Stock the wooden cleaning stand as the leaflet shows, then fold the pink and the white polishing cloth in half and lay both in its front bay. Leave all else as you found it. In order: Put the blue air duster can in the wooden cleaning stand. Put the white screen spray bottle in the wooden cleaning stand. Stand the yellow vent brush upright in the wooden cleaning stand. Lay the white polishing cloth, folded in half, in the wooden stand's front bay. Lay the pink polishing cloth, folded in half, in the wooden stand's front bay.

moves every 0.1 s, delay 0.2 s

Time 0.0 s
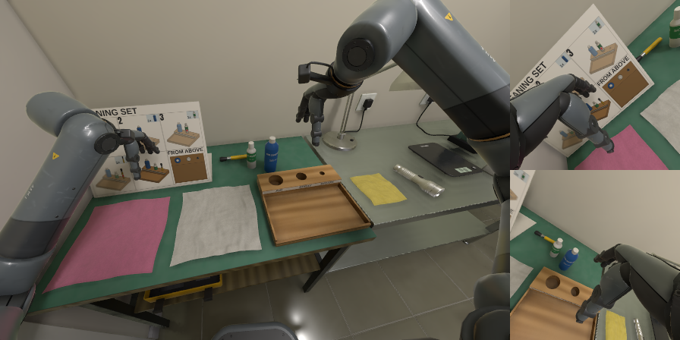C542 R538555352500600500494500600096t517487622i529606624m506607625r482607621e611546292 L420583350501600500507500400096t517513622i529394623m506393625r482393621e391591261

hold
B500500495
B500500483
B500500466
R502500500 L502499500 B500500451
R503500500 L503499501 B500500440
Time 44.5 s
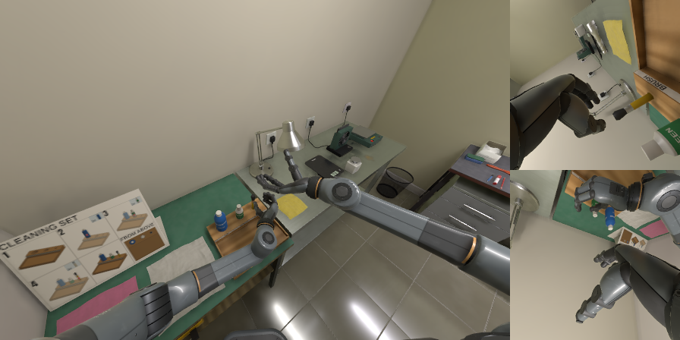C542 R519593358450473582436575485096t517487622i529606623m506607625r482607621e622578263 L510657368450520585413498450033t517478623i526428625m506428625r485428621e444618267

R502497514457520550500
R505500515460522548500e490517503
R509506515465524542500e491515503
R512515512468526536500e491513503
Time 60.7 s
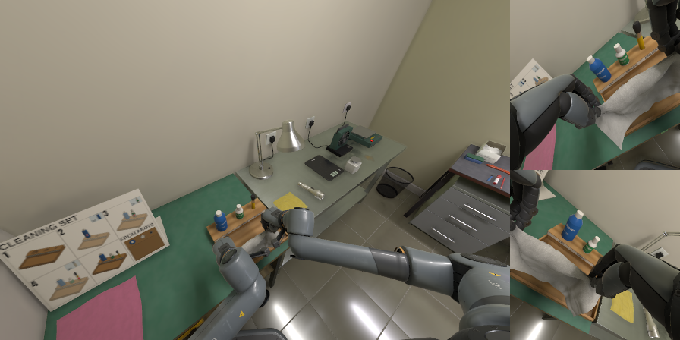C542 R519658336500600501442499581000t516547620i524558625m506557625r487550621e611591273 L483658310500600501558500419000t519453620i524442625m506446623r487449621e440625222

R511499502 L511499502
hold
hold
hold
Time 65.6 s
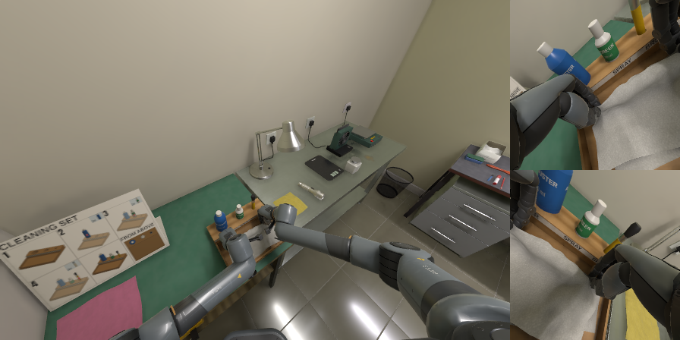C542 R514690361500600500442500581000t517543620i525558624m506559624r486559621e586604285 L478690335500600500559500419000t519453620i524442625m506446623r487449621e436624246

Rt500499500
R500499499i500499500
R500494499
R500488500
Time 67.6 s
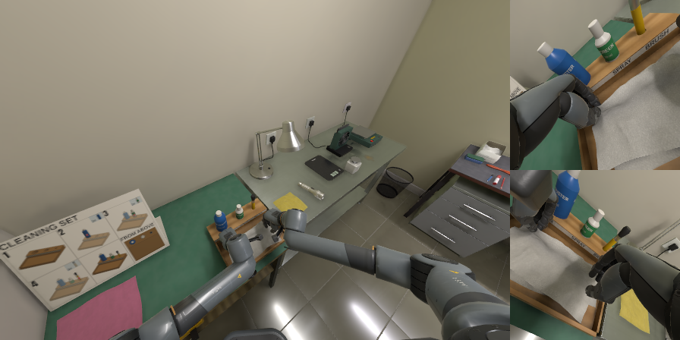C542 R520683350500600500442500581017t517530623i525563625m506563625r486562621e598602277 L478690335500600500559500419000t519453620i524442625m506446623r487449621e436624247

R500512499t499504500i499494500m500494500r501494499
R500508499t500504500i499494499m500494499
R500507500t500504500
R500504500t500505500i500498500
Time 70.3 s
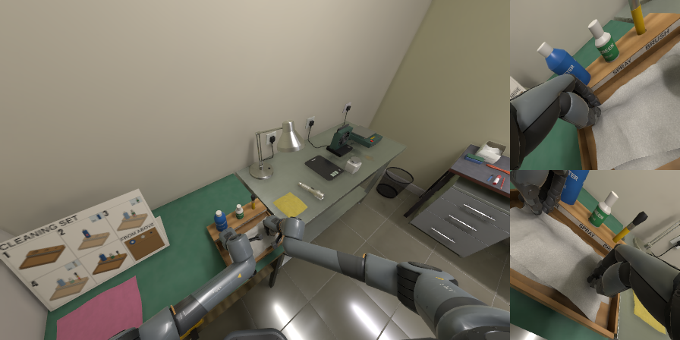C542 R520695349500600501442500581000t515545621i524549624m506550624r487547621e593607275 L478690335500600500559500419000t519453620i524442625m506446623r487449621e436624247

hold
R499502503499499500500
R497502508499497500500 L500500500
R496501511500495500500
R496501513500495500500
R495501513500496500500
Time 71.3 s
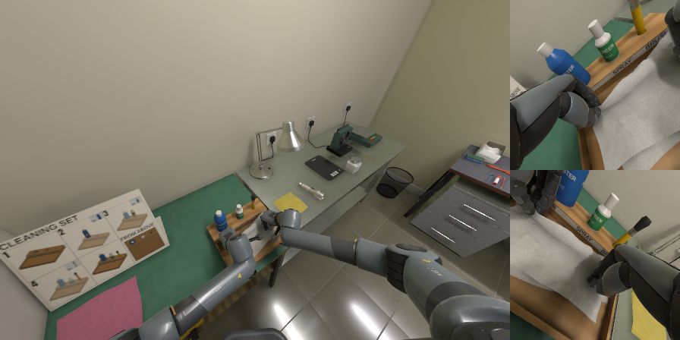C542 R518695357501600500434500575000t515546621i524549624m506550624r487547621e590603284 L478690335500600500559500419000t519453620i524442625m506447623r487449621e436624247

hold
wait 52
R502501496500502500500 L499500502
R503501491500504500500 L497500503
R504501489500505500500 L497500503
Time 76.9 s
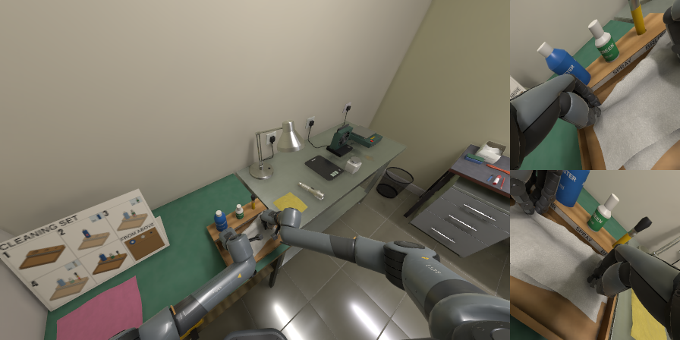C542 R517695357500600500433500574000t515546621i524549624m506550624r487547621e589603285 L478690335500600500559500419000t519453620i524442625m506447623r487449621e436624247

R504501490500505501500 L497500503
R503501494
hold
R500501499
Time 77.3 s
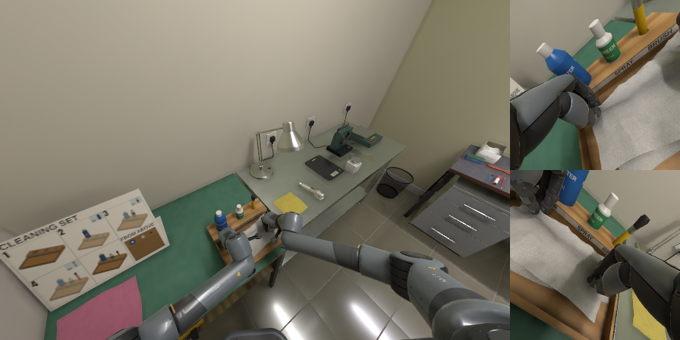C542 R519695354500600501437500578000t515546621i524549624m506550624r487547621e591605279 L477690336500600500559500419000t519453620i524442625m506447623r487449621e435624247

hold
hold
hold
R500492499 Lt503474485i498524489m500509496
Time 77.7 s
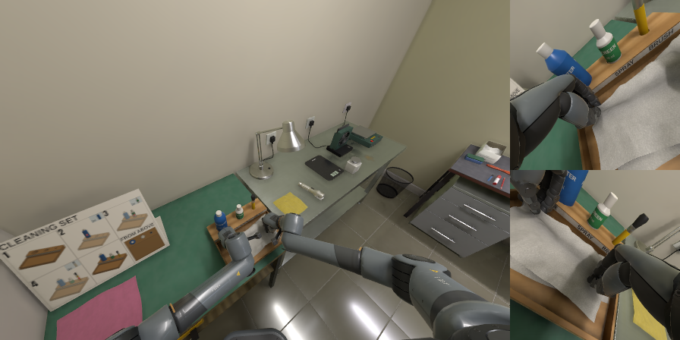C542 R519695353500600501439499579000t515546621i524549624m506550624r487547621e592606279 L477690336500600500559500419000t519453620i524442625m506447623r487449621e435624247

R500482499 L500499500t501486493i499515494m500503498r500495500
R505474496 L500494500t499507501i500500498m500493500r499492500
R509472491 L501489499t498518504i501492500m500488501r499487500
R510477489 L502482496t498521504i501492500m500487502r499491500
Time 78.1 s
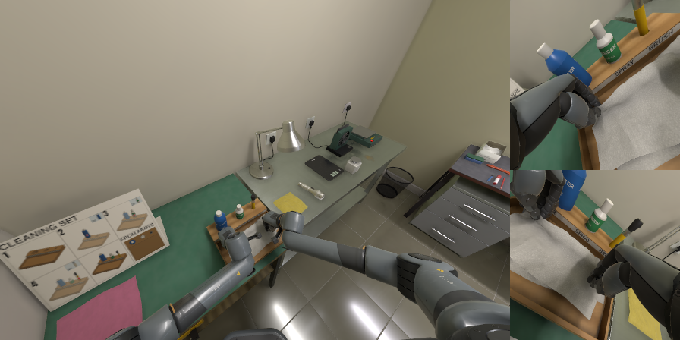C542 R519689352500600501439499579000t515546621i524549624m506550624r487547621e594604278 L477690336500600500559500419000t519454620i524442625m506446623r487447621e435624247

R509484490t506524488i499484491m500492495r500504500 L504478493i501492501r499492500e495500496
R505492495t504518491i499489494m500495497 L509481487t499506501i500497501
Rt503513494i499492496m500497498 L514487481m500499500
Rt502509495i499493497m500497498 L513492482t500499500i500501500m500501500
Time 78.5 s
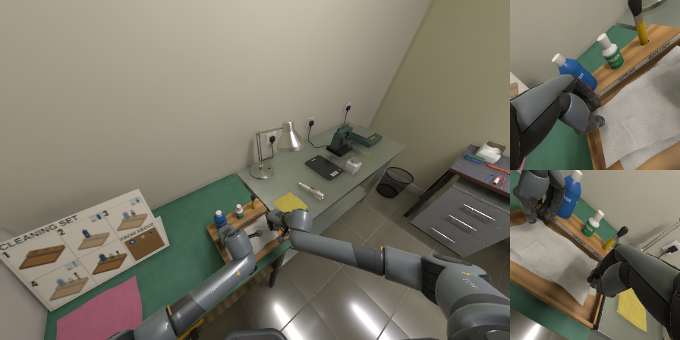C542 R523681348500600501439499579000t515546621i524549624m506550625r487548621e602599276 L477683335500600500559500419021t517472623i525434625m506434625r486437621e434624246

R500500500t501500499i500497500m500499500 L510496487
Rt500496500i500500501m500501500 L505499493
Rm500501501
Rt500498500
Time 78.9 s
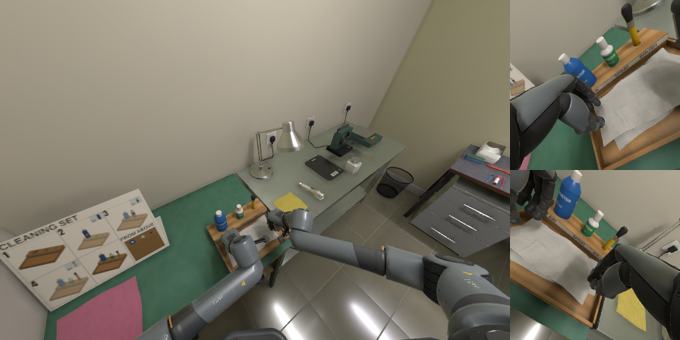C542 R523680348500600501439499579000t515544621i524552625m506551625r487551621e603599276 L483678327500600500559500419022t517473624i525434625m506434625r486434621e435625242

hold
R500500499499500500500t501500500i500503501 L501500500t500502500i500497500m500497500r500497500
R503501496498500502500t500490502i501516503m500510502r499511503 L506501495502500498500t500508500i501492500m500492500r499492500
R506501491496501505500t500470503i503528504m500527502r498526503 L512502490504500495500t500513500i501487500m500486500r499488500
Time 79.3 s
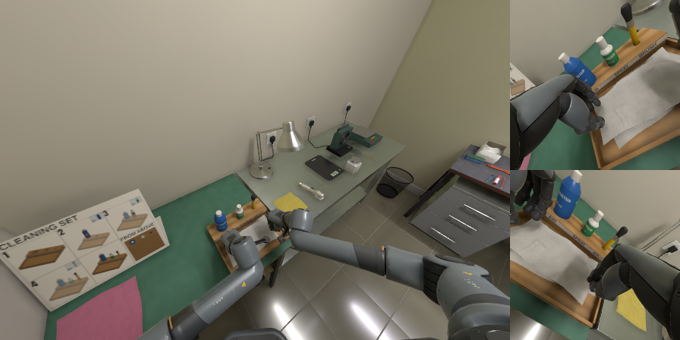C542 R524680348500600500439500579000t514540621i524550625m506553626r487551621e603599276 L483679327500600500559500419022t517473624i525434625m506434625r486434621e435625241

R509502485494501508500t500459501i504540501m500537500r497536501 L519503483506501491500t500517500i502483500m500483500r499484500
R512503480492501511500t501466499i503533498m500534497 L526503478509501488500t500519500i502482500m500482500r498482500
R514504477490501513500t501480498i502520497m500520497 L529505474510500487500t500518500i502483500m500484500r498483500e496500478
R514505477490502514500t501493499i501511497r499511498 L530506474510500487500t500512500
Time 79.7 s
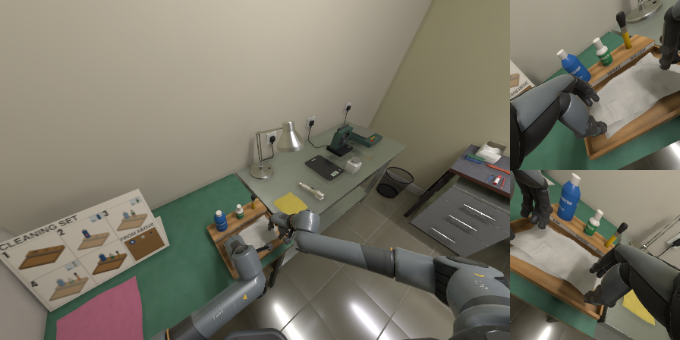C542 R526681343491599493439500580056t515510624i527582629m506582627r485580623e606597274 L490680322510599507558500419052t517487624i527419625m506418625r484419621e435625237

R511507483492502512500 L525509479508500488500
R509511488493501509500i501507498 L518511485506500491500i500499500
R505513493i501505498 L510514492503500495500
R502514497t501501501i500504498 L504515497
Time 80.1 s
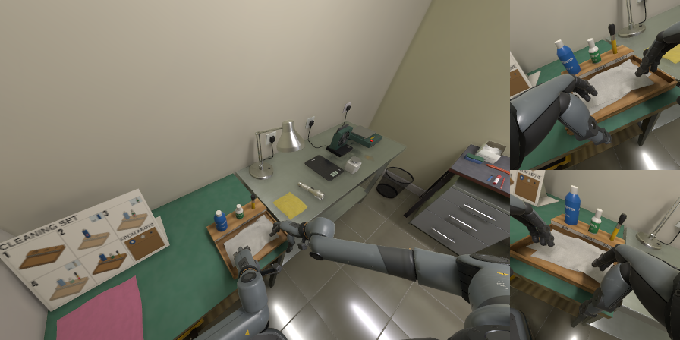C542 R531684334472594481441499581080t516498623i528593627m506595625r483594621e612590273 L502682313528594520559500419080t517502624i528405625m506406625r483406621e434625228

R501510498i500504498 L501509499
Ri500504498 L500503500
R500500500i500504498
Ri500504498
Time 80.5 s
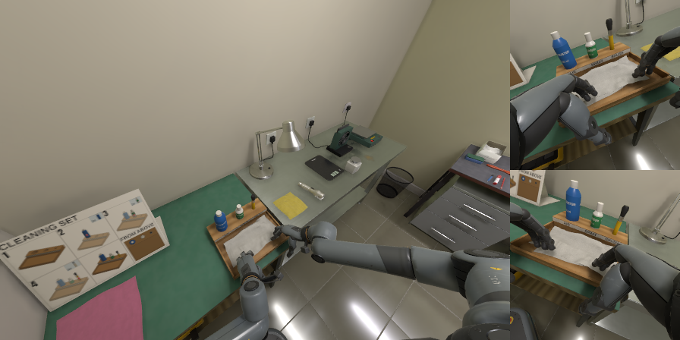C542 R532688332470593478441500581080t516498624i528593627m506595625r483595621e612589274 L505687311530593522558500419080t517502624i528405625m506405625r483405621e435625226

R499501500i500504498 L500500500
R497505500i500504498 L498505500
R496509499i500504498 L497510500
R497510499i500504498 L498510500
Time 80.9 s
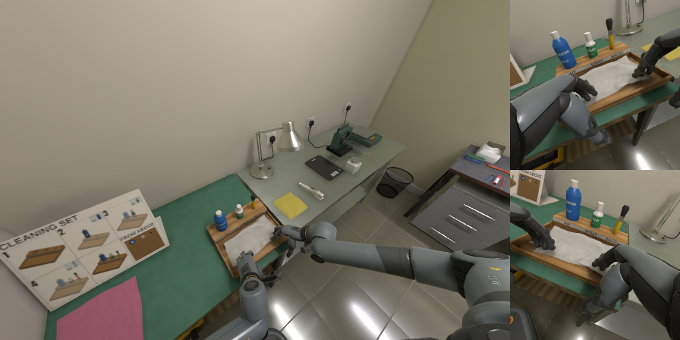C542 R532689332470593478441500581079t517499624i528593627m506595625r483595621e611589275 L504687311530593522558500419080t517502624i528405625m506405625r483405621e435625227

R498508500i500504498 L499508500
Ri500504498 L500504500
R500501500i500504498
Ri500504498 Lr500499500
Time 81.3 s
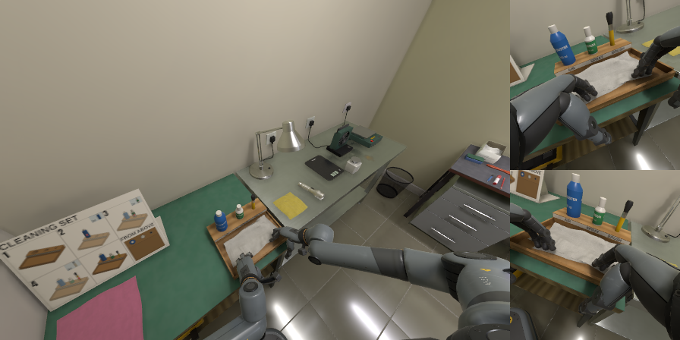C542 R530692332470593479441500581079t517499624i528593627m506595625r483595621e609592275 L504691311530593522559500419080t517502624i528405625m506405625r483406621e435625227

Ri500504498 L500501500
Ri500504498
Ri500504498
Ri500504498 L499501500
R502501501i500504498 L497501499
R504502502i500505498 L494502497
R506502503i501505498 L493502497
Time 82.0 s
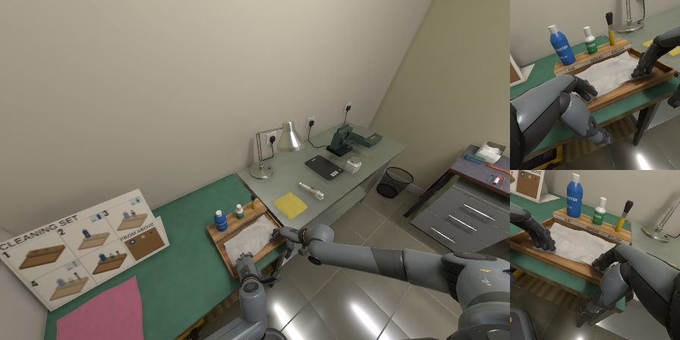C542 R530692332470593479441499581079t517499624i528593627m506595625r483595621e609592275 L504691311530593522558500419080t517502624i528405625m506405625r483405621e435625227

R506503502i501505498 L493503497
R506503502i500504498 L493504497
R506503502i500504498 L493504497
R505503501i500504498 L495504498
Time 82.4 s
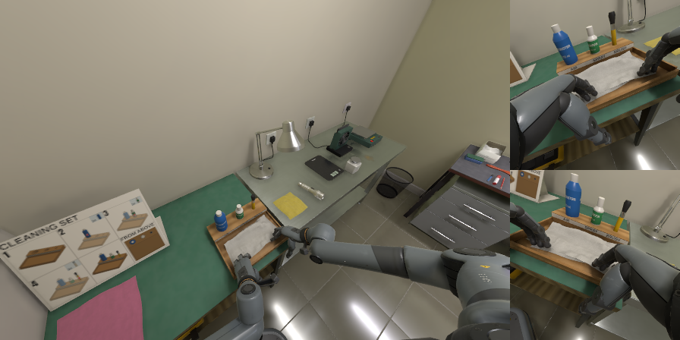C542 R532693333470593479441499581079t517499624i528593627m506595625r483596621e609591277 L501691310530593522558501419080t517502624i528405625m506405625r483405621e433625226

Ri500504498
R502503500i500504498r500498501
R501503500i500504498
Ri500504498
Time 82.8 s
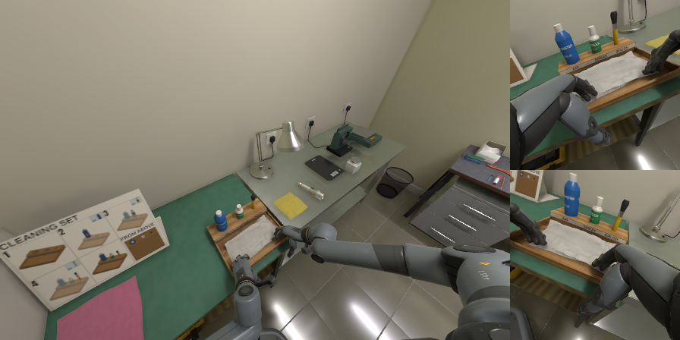C542 R533693334470593480441498581079t517499624i528593627m506595625r483596621e610590278 L500692309530593523558501419080t517502624i528405625m506405625r483405621e432624225

R501502499i500504498 L498502499
R501494499i500504498 L498494499r500501501
R500485500i500504498 L498485500
R498478502501500497500i500504498 L497479502497500503500r500501500
R498478503505500492500i500504498r500500499 L494478503495500508500
R496478506508500489500i501505498r500501499 L491478504492500511500e506502508
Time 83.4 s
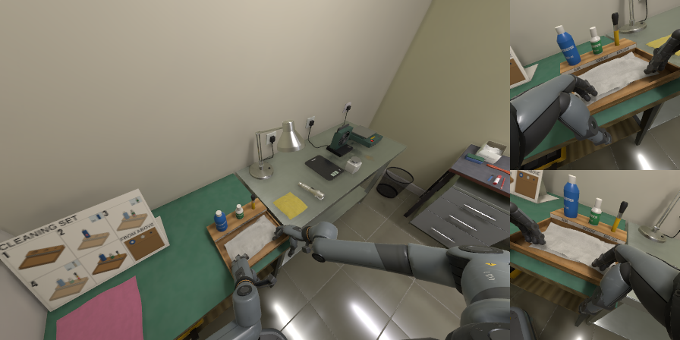C542 R534691333470593479441499581079t517499624i528593627m506595625r483595622e611588276 L499690309530593522558500419080t517502624i528405625m506405625r483405621e431624223

R496478509509500487500i501505498 L489479504490500513500r500499500e508502512
R496479510509500487500i501505498 L489481505490500513500e510503513
R496481509509500488500i500504498 L490483504491500512500e511503513
R497486507507500491500i500504498 L492487503493500510500
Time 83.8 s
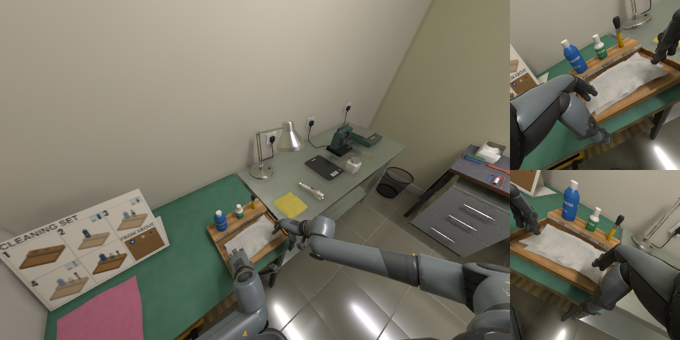C542 R533680337485598489441500581079t517499624i528593627m506595625r483595621e613592269 L495679310515598511558500419080t517502624i528405625m506405625r483405621e433625227

R498490504505500494500i500504498 L495490502496500506500
R499495501502500497500i500504498 L498495500498500503500
Ri500504498
R499500500500500500500i500504498 L500501500
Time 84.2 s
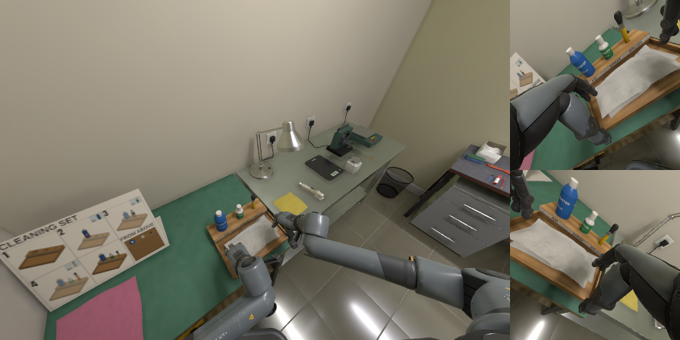C542 R532673340499600500441500581079t517499624i528593627m506595625r483595621e612594267 L491673311501600501558500419080t517502624i528405625m506405625r483405621e437626230

Ri500504498
Ri500504498
R500501499i500504498
R500504498499500501500i500504498 L503503499502500498500
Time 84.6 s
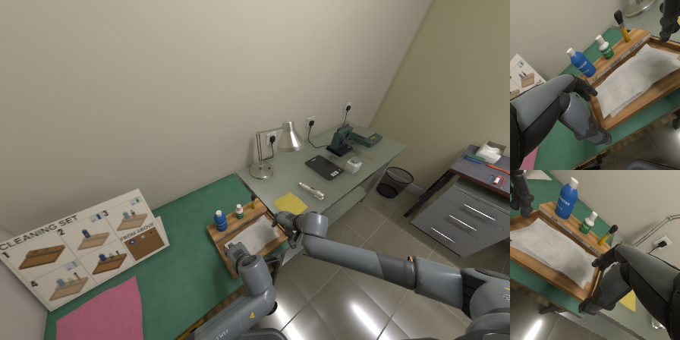C542 R532673340500600500442500581079t517499624i528593627m506595625r483595621e612594267 L491673311500600500558500419080t517502624i528405625m506405625r483405621e437626231

R499508495498500502500i500504498 L507506499504500495500
R497512492497500504500i500504498 L510510499506500491500
R496516490496500506500i501505498 L513513499508500488500
R496519488496500507500i501505498 L516515499510500487500
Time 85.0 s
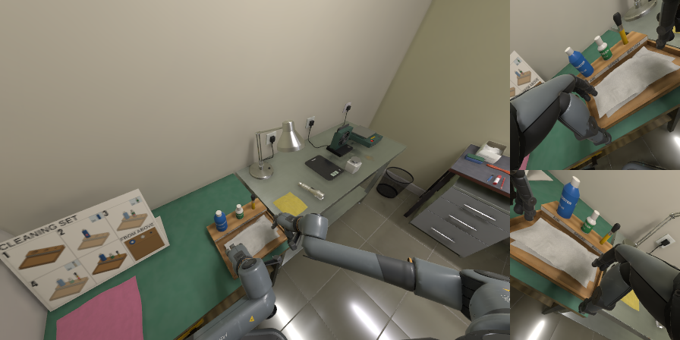C542 R531675339498600498442500581079t517499624i528593627m506595625r483595621e612595267 L493675311506600504558500419080t517502624i528405625m506405625r483405621e437626230

R496520488496500506500i501505498 L517517498510500487500
R497519491496500505500i500504498 L514516498508500488500
R498518494497500504500i500504498 L509517499506500491500
R498520496i500504498 L505519500504500495500
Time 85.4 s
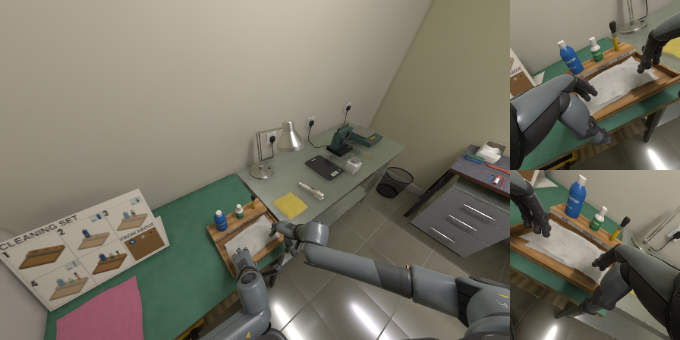C542 R529683334488599492442500581079t517499624i528593627m506595625r483595621e610597265 L501681311524595518558500419080t517502624i528405625m506405625r483405621e435625226

R499521498499500501500i500504498 L502520500e500500505
R500517499i500504498 L500516500
R500510500i500504498 L499511500
R500505500i500504498 L500505500
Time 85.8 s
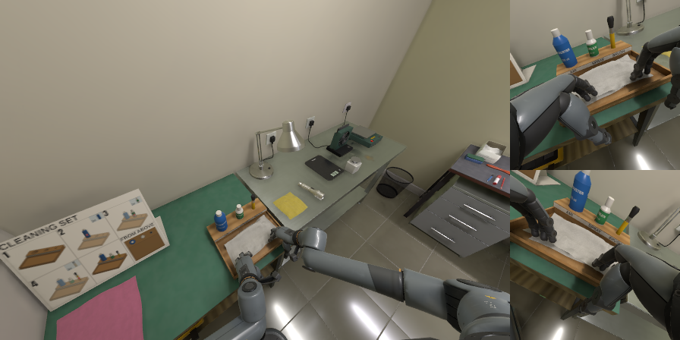C542 R529692332485598489441500581079t517499624i528593627m506595625r483595621e608601265 L503690311530593522558500419080t517502624i528405625m506405625r483405621e434625226

Ri500504498
Ri500504498
Ri500504498 Lr500501500
Ri500504498
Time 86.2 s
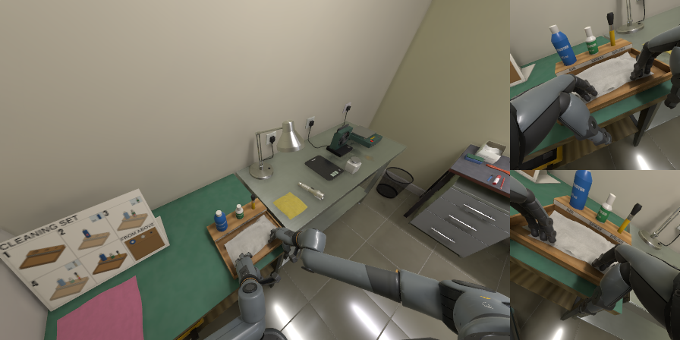C542 R529694332485598490441500581079t517499624i528593627m506595625r483595621e606602265 L503691311530593523558501419080t517502624i528405625m506405625r483404621e435625227

Ri500504498
Ri501505498
R500502500i501505498m500499500
Ri501505498 L500502500
R500503499i500504498 Lr500501500
Ri500504498
Ri500504498m500501500 L500502501
Ri500504498
Ri500504498r500500501
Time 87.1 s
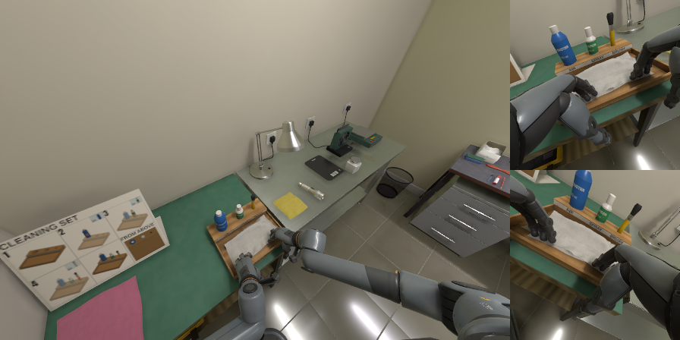C542 R529694332485598490441499581079t517499624i528593627m506595624r483595621e606603265 L503691311530593523558501419080t517502624i528405625m506405625r483404621e435625227

Ri500504498r500499501 Lr500501501
R501502500i500504498m500500501
R502503501499499500500i500504498
R504503503i500504498 L501503500
R506503504499499499500i500504498 Lr500501500
R506504504499498499500i500504498
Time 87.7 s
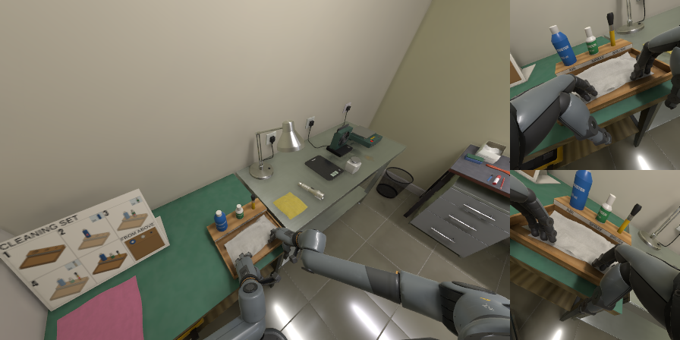C542 R529694333485598491441499581079t517499624i528593627m506595625r483595621e606602265 L503691311530593523558501419080t517502624i528405625m506405625r483405621e435625227

R506504504i500505498 L500502501
R507504504498499499500i501505498
R507504504498499499500i501505498 L500503501r500502501
R507504504498499499500i500504498
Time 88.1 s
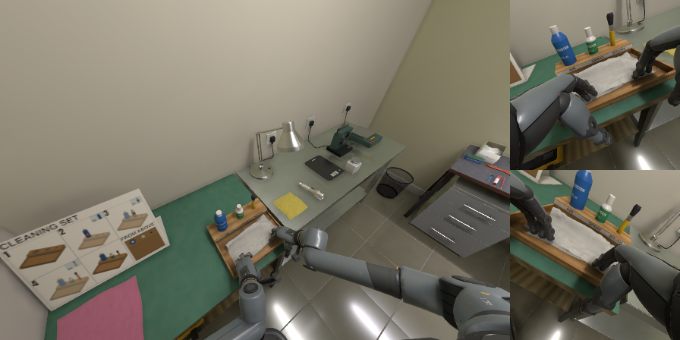C542 R530694334485598491439498579079t517499624i528593627m506595625r483595621e607601267 L503692311529593523558501419080t517502624i528405625m506405625r483404621e435625227

R505504502498499499500i500504498
R503504501i500504498
Ri500504498m500499500
Ri500504498
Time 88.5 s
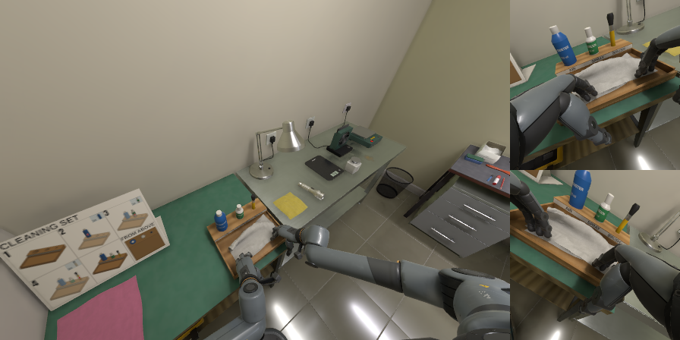C542 R532694336485598490437498578079t517499624i528593627m506595625r483595621e608598270 L503692312529593523558502419080t517502624i528405625m506405625r483405621e435625228

Ri500504498
R502503500i500504498 L501501500
R502497500i500504498r500500499 L500494500r500501500
R502488500i500504498 L499485501
R500476503501501497500i500504498 L496479501497500503500
R499469505503502495500i500504498 L491478500494500508500r500499500
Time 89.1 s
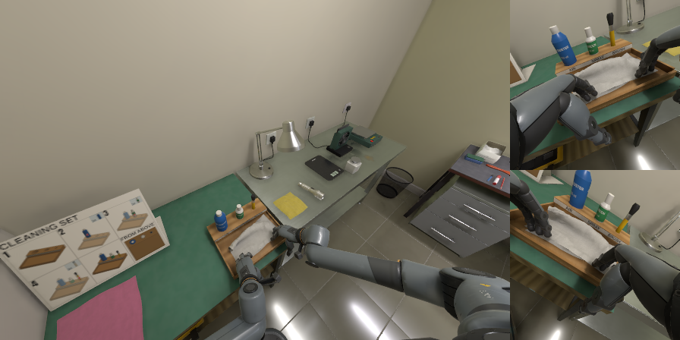C542 R532694335486598490437499578079t517499624i528593627m506595625r483595621e608598270 L503691311530593523558501419080t517502624i528405625m506405625r483405621e435625227

R498466507505503493500i500504498r500500501 L487478501492500511500
R498467510506503492500i501505498 L484479502490500513500
R499475508505502493500i501505498 L485481502490500513500e506502512
R499483506504502495500i501505498 L486483502491500512500
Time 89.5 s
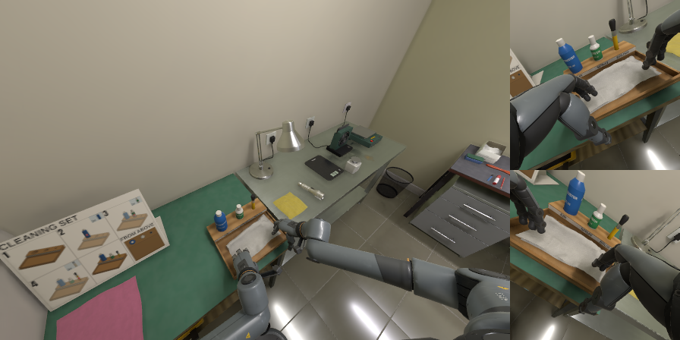C542 R532681338492600494439500580078t517499624i528593627m506595625r483595620e611595268 L499681311520597515558501419080t517502624i528405625m506405625r483406621e435625226

R499492503i500504498 L489487502493500510500
Ri500504498 L493491501495500507500
R500500500i500504498 L498495500
Ri500504498
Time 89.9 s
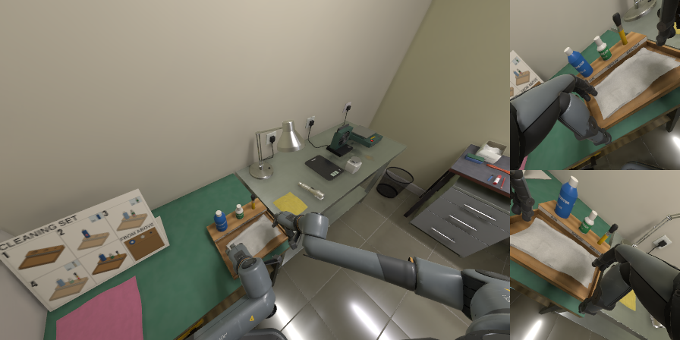C542 R532673340500600500442500581079t517499624i528593627m506595625r483595621e612594267 L492674311503600502558500419080t517502624i528405625m506405625r483405621e438626230

R500500500i500504498
Ri500504498
R500499500i500504498
R498492500500502500500i500504498
R495482501500505500500i500504498
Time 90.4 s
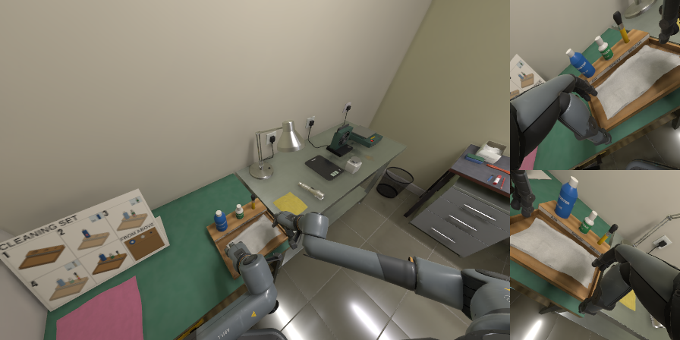C542 R532673340500600500442500581078t517499624i528593627m506595625r483595621e612594267 L492673311500600500558500419080t517502624i528405625m506405625r483405621e438626231

R493471501500509500500i500504498
R490462502500512500500i500504498e500497504
R489456502500513499500i500505498
R488454502500514499500i501505498 L499500500
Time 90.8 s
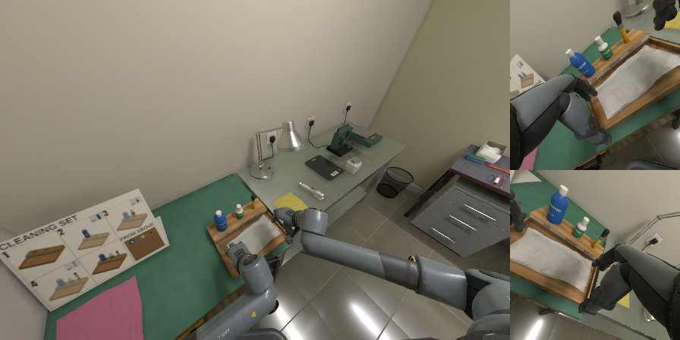C542 R530663341500600500450499587078t517499624i528593627m506595625r483595621e612594267 L492673311500600500558500419080t517502624i528405625m506405625r483405621e438626231

R488456502499513500500i501505498
R490461502499511500500i500504498
R492470502500509500500i500504498
R495480501500506500500i500504498
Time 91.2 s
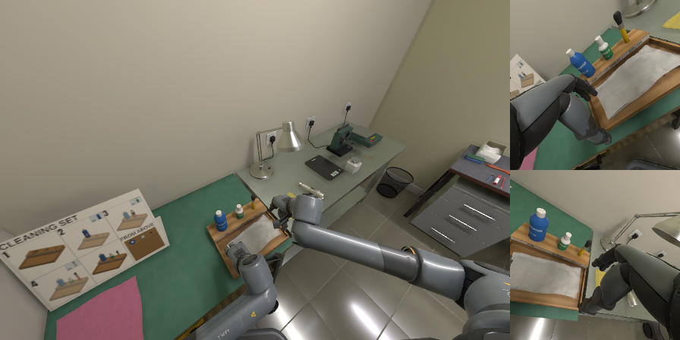C542 R526646342500600500467500594079t517499624i528593627m506595625r483595621e611593270 L491673311500600500558500419080t517502624i528405625m506405625r483405621e438626231

R498491500i500504498
Ri500504498
R500500500i500504498
Ri500504498
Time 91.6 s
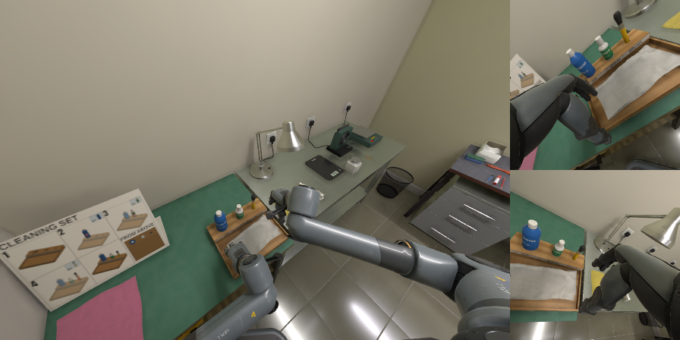C542 R523637342500600500476500597078t517499624i528593627m506595625r483595621e609594274 L491673311500600500558500419080t517502624i528405625m506405625r483405621e438626231

Ri500504498
Ri500504498 B500500505
Ri500504498 B500500512
Ri500504498 B500500523
R499500500i500504498 B500500532
R498500500i501505498 L499500500 B500500540
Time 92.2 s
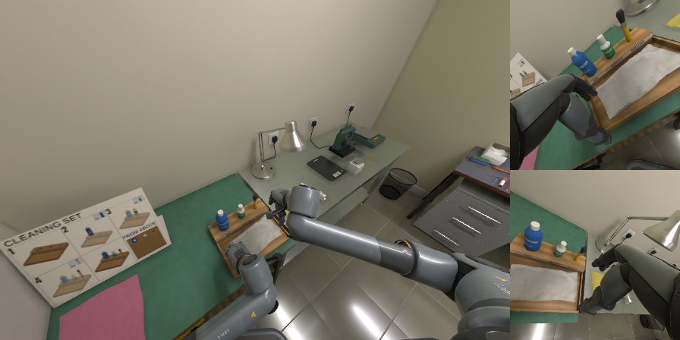C542 R523637342500600500476500597078t517499624i528593627m506595625r483595621e609594273 L491673311500600500558500419080t517502624i528405625m506405625r483405621e438626232

Ri501505498 L499500500500499500500 B500500547
Ri501505498 B500500553
R499500500i500504498 L499500499 B500500559
Ri500504498 B500500565
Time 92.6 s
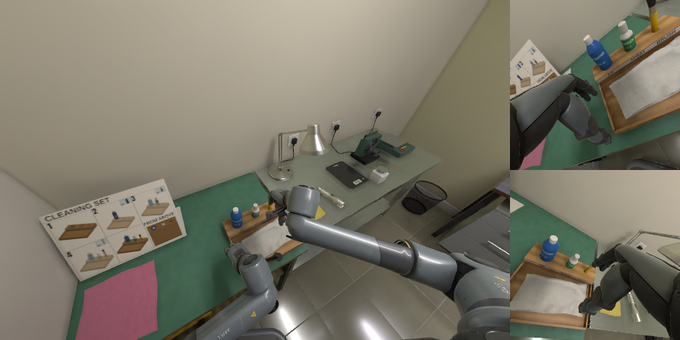C542 R523637342500600500476500597079t517499624i528593627m506595625r483595621e610594272 L491673311500600500559500419080t517502624i528405625m506405625r483405621e439626232

Ri500504498 B500500571
Ri500504498 B500500575
Ri500504498 B500500578
Ri500504498 B500500580
